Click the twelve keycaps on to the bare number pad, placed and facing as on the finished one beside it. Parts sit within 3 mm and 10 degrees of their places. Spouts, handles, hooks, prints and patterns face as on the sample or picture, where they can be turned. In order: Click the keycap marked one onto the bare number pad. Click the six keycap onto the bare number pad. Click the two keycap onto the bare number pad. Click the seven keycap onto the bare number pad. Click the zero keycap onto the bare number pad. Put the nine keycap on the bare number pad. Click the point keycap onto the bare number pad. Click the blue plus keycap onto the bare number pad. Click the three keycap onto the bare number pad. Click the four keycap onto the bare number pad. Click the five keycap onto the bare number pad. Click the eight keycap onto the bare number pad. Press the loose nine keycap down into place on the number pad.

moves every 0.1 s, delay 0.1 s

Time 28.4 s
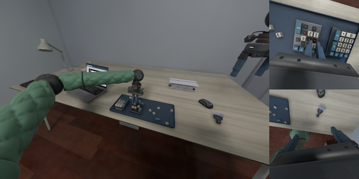C531 R622539345500600500600500506110e682504235 L497614383489595472407500536013e385555353

L499499499501499500509
L499499499501500499500
hold
L499497499
L499494501
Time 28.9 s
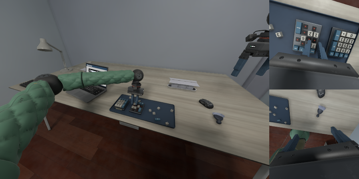C532 R622539344500600500600500506110e682504234 L497614383490596473406500535022e384555353

L498491506
L493489519500502500500
L489488533500504500523e508495503
L486493543500504500500e513495505
L485500545501504500500e513499505
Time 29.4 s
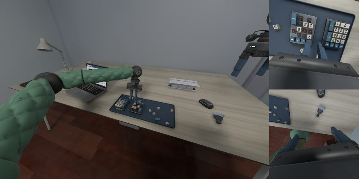C532 R622539344500600500600500506110e682504234 L494609393489596473408500538033e385553353

L487504536501504500500
L492503524
L496502512
hold
L499499499
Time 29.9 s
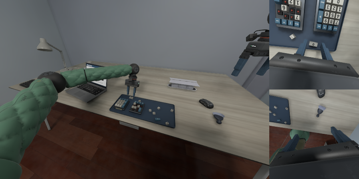C532 R622539344500600500600500506110e682504234 L489611407488596474409500542045e389553354

hold
L499500499
L499504499500501500500
L499509499
L499513499500501500500
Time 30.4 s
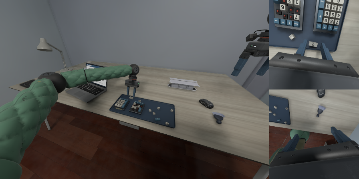C532 R622539344500600500600500506110e682504234 L489612407487596474410500543045e389553354

L499513499
L499509499
L499505499500500500460
L499501499500500500460
L499500499500500500460
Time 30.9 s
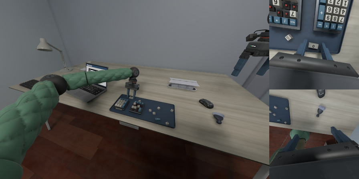C532 R622539344500600500600500506110e682504234 L489618407487596474410500543040e389557354

L499499499500500500466
L499498499
L500494496
L500488491e501494500
L502480478500499500500e497491499
L504475464500497500500e491491496
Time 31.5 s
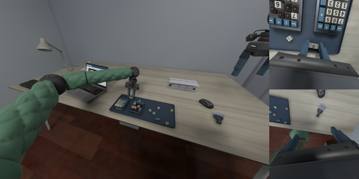C532 R622539344500600500600500506110e682504234 L489616406487596474410500543032e388555354

L506477451500496500500e488494495
L506485442500496500500e486498494
L506490442499496499500e489497495
L506500445499496500500
L505503457499497500500
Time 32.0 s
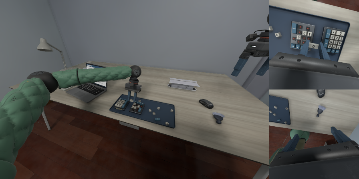C532 R622539344500600500600500506110e682504234 L492607381489596474407500538032e380551351

L503502472
L501501485499499500500
hold
hold
hold
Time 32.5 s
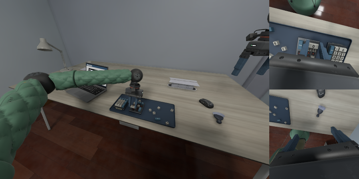C532 R622538344500600500600500506110e682504235 L494608368489596472406500535032e378552350

L500503500
L500508501500500499500
L500509500
L500507500
L500505499
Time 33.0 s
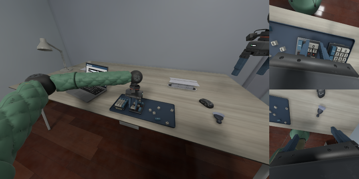C532 R622538344500600500600500506110e682504234 L494611368490596472406501535032e378554350

L499505499
L499507499
L499509499e503504502
L499512499
L499516499
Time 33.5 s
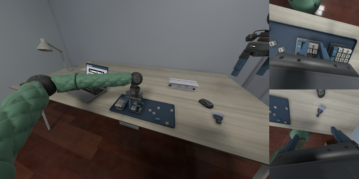C531 R622539345500600500600500506110e682505235 L494614369490596473406500535032e378556350

L499517499
hold
hold
hold
L499510499
L499504499
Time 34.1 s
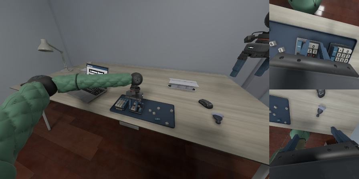C531 R623540345500600500600500506110e682504237 L494614370490595472406500535032e379556351

L499501499
L499499499501500500510
L499499499501500500509
hold
L499499498501500499500
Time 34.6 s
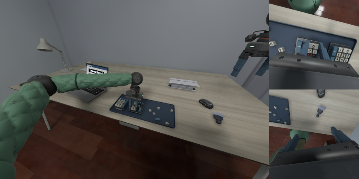C532 R622539345500600500600500506110e682504235 L494614369490595472406500535041e378556350

L499498498
L501495498
L506491498500498500500
L520488495500493500500e518496508
L534487493500489500485e528495512
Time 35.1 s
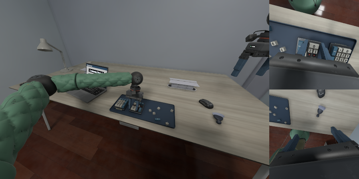C532 R622539344500600500600500506110e682504235 L495612368490596473406500534041e379555350

L547490491500485500500e537498515
L554495490500483500500e544500516
L554501490500482500500e542503514
L550504490500483499500e540505512
L537504492500487499500e532508509
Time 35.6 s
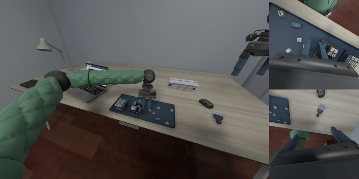C532 R622538344500600500600500506110e681504234 L520608364498596471400500507026e397552357

L526503494501491499500e524505506
L512504496e513505503
L503501498e507506502
L500496500500500500500
hold
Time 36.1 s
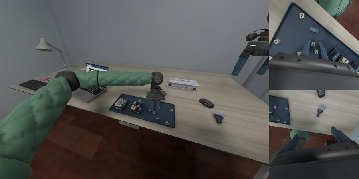C532 R622539344500600500600500506110e681504234 L532611362502596471400500493026e405554359

L499502499
L499505499
L499510498
L499513498
L499513499
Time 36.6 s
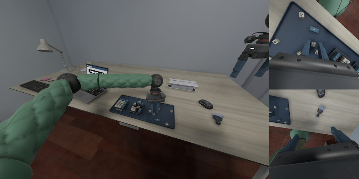C532 R622541344500600500600500506110e682505235 L532616362502596471400500493026e406559359

L499510499
L499506499
L499502499
hold
L499499499500500500474
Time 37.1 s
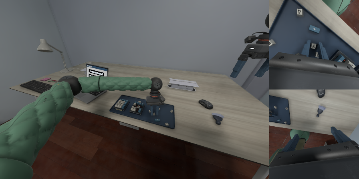C532 R622541344500600500600500506110e682505235 L532620362502596471400500493026e406561359

hold
hold
hold
L499497499
L498493500500501500500
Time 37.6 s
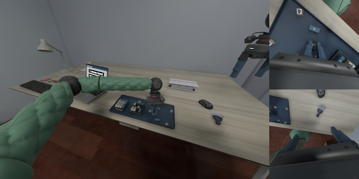C532 R622541344500600500600500506110e682505235 L532620362502596471400500493014e406561359

L494488502500502500500
L485481508500506500500
L475477515500511500500
L467478521500515500500
L462482525500517500500e483490495
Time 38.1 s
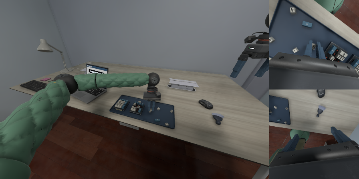C532 R622541344500600500600500506110e682505235 L522612368498596471400500508014e400557358

L460491525500518500500
L463499523500517500500
L472501518500513500500
L482503511500508500500
L491501505500504500500
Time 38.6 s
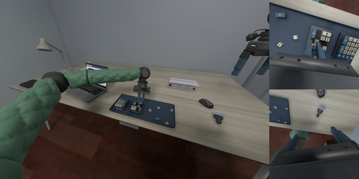C532 R622539344500600500600500506110e682504234 L506608379491596472406501534014e391554355

L496500501
hold
L499499499501500500500
L500498499
L500499500
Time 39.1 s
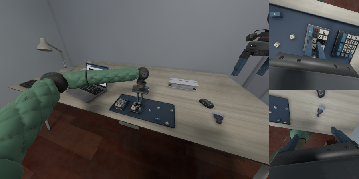C532 R622539344500600500600500506110e681504234 L505609379490596473406500535014e391554355

L500502501
L501506502e508503503
L501507501
L500505500501499500500
L499505499
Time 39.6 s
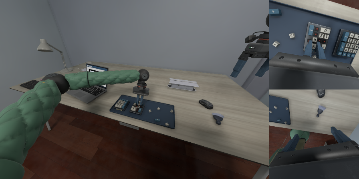C532 R622541344500600500600500506110e682505234 L506613380490596473406500535014e392556355

L499506499500500500500
L499510499
L499512500
L499515500
L499518500
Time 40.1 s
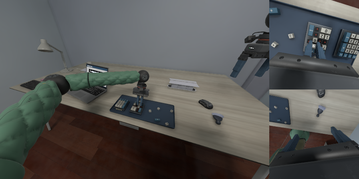C531 R622540345500600500600500506110e682505236 L506614381490596473406500535014e392557356

L499518500
L499518500
hold
hold
L499511500
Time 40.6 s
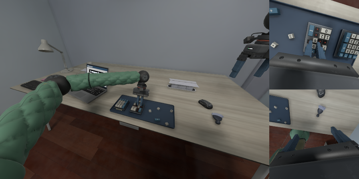C531 R622541346500600500600500506110e682505237 L506615381490595472406500535014e393558357

L499504500
L499502500
L499500500501500500510
L499500500502500500508
Le502498501
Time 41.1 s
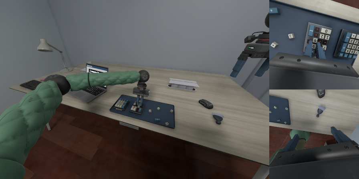C532 R622540345500600500600500506110e682505235 L506614380489595472406500535014e392558356

hold
L499497499
L501494498500498499500
L506491497500494499500
L520489496500483500500
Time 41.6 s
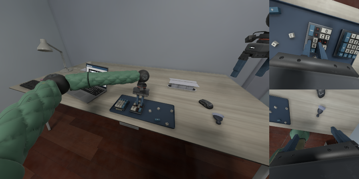C532 R622540344500600500600500506110e682505234 L507614380491596473405500532022e392556355

L535487494500472500504e523498507
L548490492500462500500e527497508
L555494491500455500500e529499508
L556499492500454500500e531500508
L550505493500458500500
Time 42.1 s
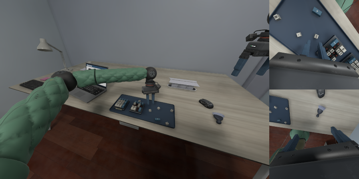C532 R622539344500600500600500506110e681504234 L529608377507596472404499472026e402553358

L540505494500467499500
L526504496501478499500
L512502498500488499500
hold
hold
